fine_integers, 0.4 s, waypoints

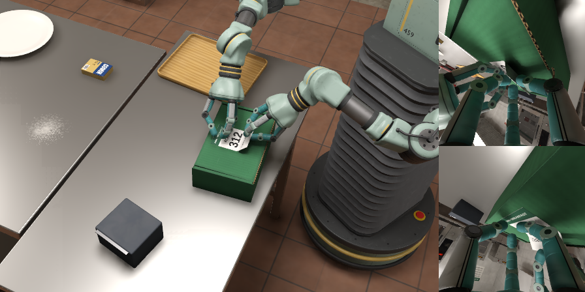R 723 -126 986, 49 45 -75, -68 73 0, 18, tips 0 -17 146, 12 11 146, -15 9 146. L 665 -76 998, 61 -37 -70, -34 68 -65, 10, tips 0 17 144, 11 -4 145, -10 -3 146. Base. Camera 1285 592 2019, -39 -51 -77, -81 59 3
72269,-12594,98577,-8900,22756,3416,1750,0,-1668,14621,1249,1051,14621,-1490,869,14605,66470,-7556,99809,-7560,23818,-7881,980,0,1685,14400,1090,-360,14538,-990,-306,14566,0,0,0

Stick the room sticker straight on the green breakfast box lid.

72478,-12865,97152,-8933,22841,3403,3695,0,-1573,14550,4168,1735,15224,-1521,809,14597,66591,-7844,99395,-7475,25239,-5265,3665,0,3190,14571,2090,-1160,14638,-2090,-1106,14666,18,84,6
